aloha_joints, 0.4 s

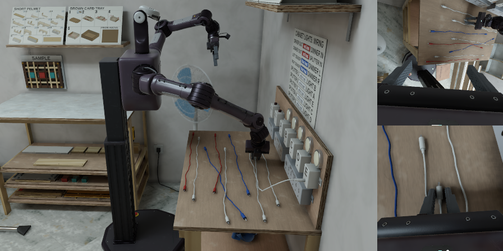R joints 88 40 -121 67 -34 34 -129, 606 -209 876, 11 53 -84, 98 -20 0, 19. L joints 159 56 -137 97 -77 58 129, 459 260 1275, 6 -49 -87, -7 -87 49, 110. Torso joints 777. Base. Camera 204 -1640 1622, 4 93 -37, 100 -5 -1
[2.783, 0.971, -2.383, 1.696, -1.348, 1.005, 2.243, 1.00, 1.534, 0.702, -2.112, 1.163, -0.585, 0.589, -2.244, 0.18, 0.777, 0.000, 0.000, 0.000]

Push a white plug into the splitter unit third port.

[2.781, 0.969, -2.383, 1.694, -1.348, 1.006, 2.242, 1.00, 1.533, 0.702, -2.113, 1.162, -0.584, 0.589, -2.245, 0.00, 0.777, 0.000, 0.000, 0.001]
